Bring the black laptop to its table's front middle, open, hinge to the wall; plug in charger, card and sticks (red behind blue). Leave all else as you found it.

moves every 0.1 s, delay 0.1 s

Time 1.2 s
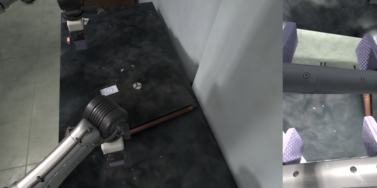C555 R481647305500600500477500597094e423611249 L438639415500600500523500403094e404604489

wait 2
R500501500e500498500 L500501500e500499500
Re500496499 Le500497501
Re499493499 Le500495501
Re499491499 Le501494501
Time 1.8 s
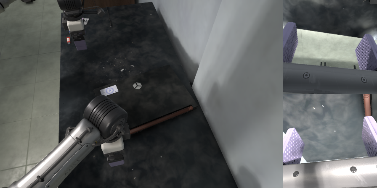C555 R481647305500600500477500597094e423610249 L438639415500600500523500403094e404603489

Re499490499 Le501494501
Re499487499 Le501492501
Re499487499 Le500491502
Re500486499 Le500491501
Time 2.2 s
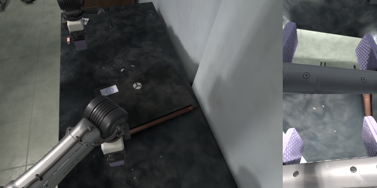C555 R481647305500600500477500597094e422606248 L438640415500600500523500403094e404600489

R500501500e500488500 Le501492500
Re500487500 Le501491500
Re500484500 Le500489501
Re500485500 Le500491501
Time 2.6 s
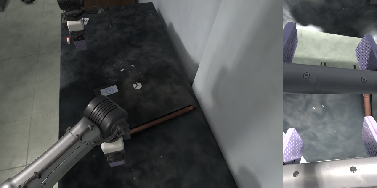C555 R481647305500600500477500597094e422601248 L438640415500600500522500403094e404596489

Re500486500 Le500492501
R500499500e500487500 Le501490501
Re500488500 Le500491500
Re500491500 L500499500e500494500
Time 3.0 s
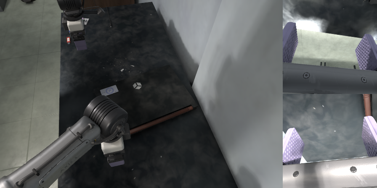C555 R481647305500600500477500597094e422594248 L438640415500600500523500403094e404592490

Re500494500 Le500496499
hold
hold
hold
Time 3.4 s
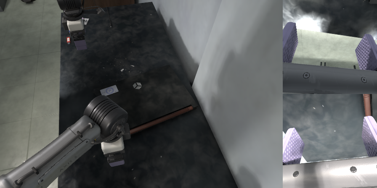C555 R481647305500600500477500597094e423592248 L438640415500600500523500403094e404590490

hold
hold
R500499500 B500500497
B500500488
B500500475
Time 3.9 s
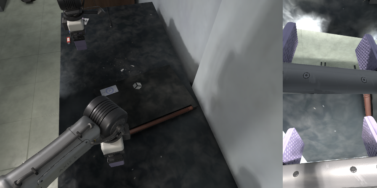C555 R480647304500600500478500598094e422592248 L438639415500600500522500402094e404591489

B500500462
B500500451
B500500441
B500500432
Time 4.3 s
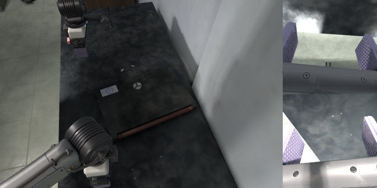C555 R472647288500600500489500599094e410592240 L442639403500600500511500401094e415591482

B500500426
B500500421
B500501419
B500501418
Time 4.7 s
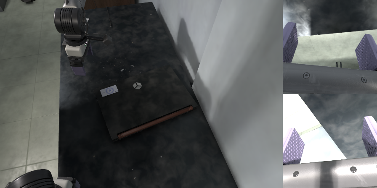C555 R451647261500600500511500599094e382592228 L447639379500600500489500401094e437591463

B500500420
B500500423
B500500430
B500500437
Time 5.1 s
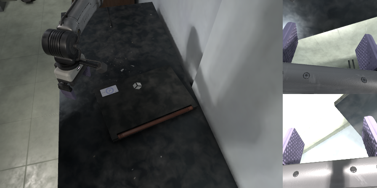C555 R427647240500600500530500595094e348592221 L446639356500600500470500405094e455591438

B500500447
B500500457
B500500469
B500500482
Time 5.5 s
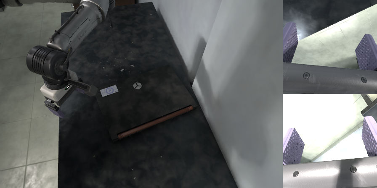C555 R403647226500600500546500589094e324592221 L442639338500600500454500411094e464591418

hold
hold
hold
hold
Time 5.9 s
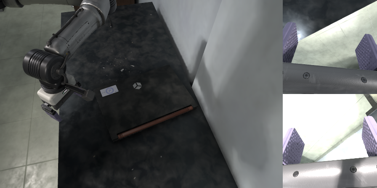C555 R400647225500600500548500588094e319592221 L441639336500600500452500412094e465591414

hold
R506503508500496499500 L508503508501504500500
R514506519500491499500 L518508517501508500500
R525510533501485498500 L532513529502513501500
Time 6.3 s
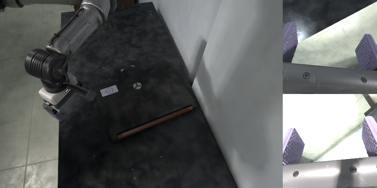C555 R401647227501600500545500589094e319592221 L443640337500600501449501414094e465591415

R533513544501480497500 L541516537503517501500
R537515550501477497500 L546519542503520501500
R538516552501476497500e544508509 L547520543503521501500e495504542
R538516552502476497500e545509511 L548520544503521501500e493502536
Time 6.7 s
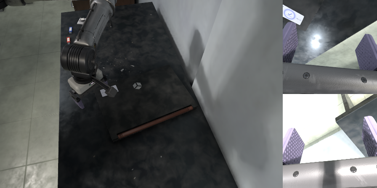C555 R413652242503600501522498598094e332595223 L457646350499600504432502426094e465594430

R539516552502476497500e547509515 L548519543503521500500e493503534
R539517552501476497500e547511518 L548519543503521500500e493503529
R539516553501475496500e547511521 L548519543503521501500
R538516552501475496500e545513524 L548519543504521501500
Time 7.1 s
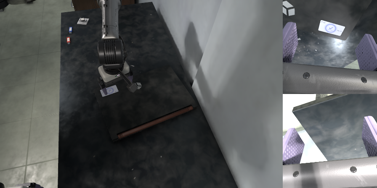C555 R430660266506600506483496598094e352599229 L479655371499600509412504453094e462595444

R538516552501476496500e546512528 L548520543504521501500
R538516552501476497500 L548520543503521500500
R538516552502476496500 L548520544503521500500
R538516552502476496500 L548519544503521501500
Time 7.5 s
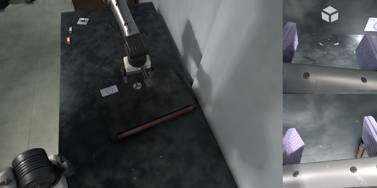C555 R446666288508599510450496586094e370604240 L498664389501599513402503481094e459597451

R538516552501476496500 L548519542503521501500
R539515552501476496500e540511547 L548520542503521500500e501506495
R538515552501476497500e537510551 L548519542503521500500e503507490
R536515550501477497500e533511554 L547519541503521500500e504510485
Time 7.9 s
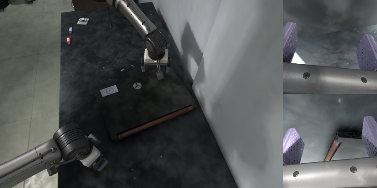C555 R461673310509598515423497564094e387610258 L518672407504598517401502510094e459600452

R533515546501478497500e527511554 L544518538503520500500
R526512535501483497500 L535514529502516500500
R518507523500489498500 L524510519502511500500
R509503510500495498500 L512505508
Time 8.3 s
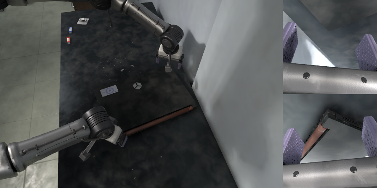C555 R473678327507598519408499540094e399615280 L534678422507598519406500534094e460604445

L504502500
R500501499
hold
R500501501 L500501499
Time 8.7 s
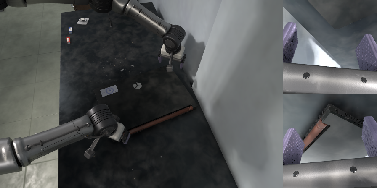C555 R475679329508598519407500537094e400615284 L536679423508598519407500537094e461606442

R499507502 L497507497
R499515502500499501500 L493514494
R499522503 L492521494
R500524505 L494524496
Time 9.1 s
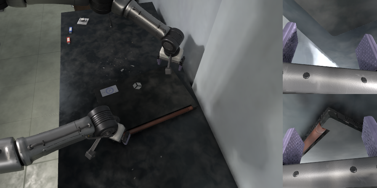C555 R475683329507598519407500537094e400617285 L534683422508598519407500537094e460607442

R501520506 L496520496
R503512508 L496513494
R503504506499499500500 L496505495499499500500
R503500506 L495500497
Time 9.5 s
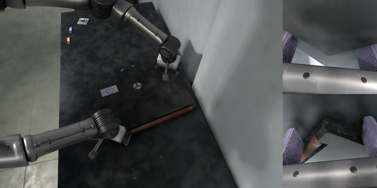C555 R475689331506598519407499536094e400621291 L532690420508598520407500537094e460611440

R502498506499499500500 L492498496498498501500
R501497506498498500500 L489497496498498501500
R500496506498497500500 L485497496496498502500
R499496505498497500500 L482498497495498502500
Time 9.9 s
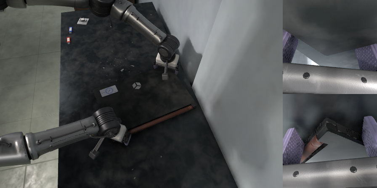C555 R475689331505599516406499534094e401621292 L530689421507598518406500533094e459611443

R497496504497496500500 L479499497494498502500
R496496503496496501500 L476499497494498502500e494490524
R495496502495495502500 L471499498492497503500
R494496501495494502500 L467499498491497503500
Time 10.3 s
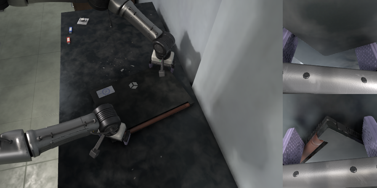C555 R474689331502600509404500529094e401620292 L524689423504599512403501526094e457609451

R492496501494493501500 L465500498491497503500
R491497502494493501500e501491499 L465499497491497503500
R490497502497493501500 L464499498493497502500
R489498503500493501500 L463499498496497501500
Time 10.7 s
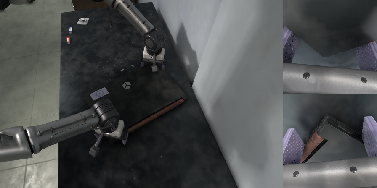C555 R471688329500600499402500520094e402617293 L513689425500600502401500516094e452607463

R490498503501493500500 L465498498498498501500
R491498503502494500500 L467498497498498501500
R493498504502494500500 L471498497499499500500
R494498504501495500500 L475498496499500500500
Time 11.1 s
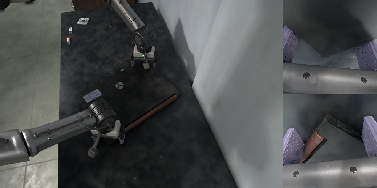C555 R469688328500600499401500511094e401616289 L502689427500600501400500507094e447604472

R495498505501496500500 L480498495498501500500
R496498504 L485499495
R494499500502500501500 L492499499498505500500
R492499495501502501500 L498499503499506501500
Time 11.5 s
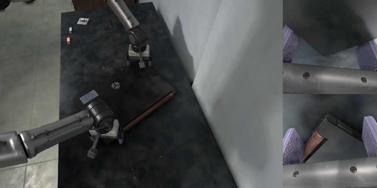C555 R468687328500600499400500507094e401616287 L497689428501600501400501504094e444603476

R492499494 L500499504
L500500503499503500500
hold
hold
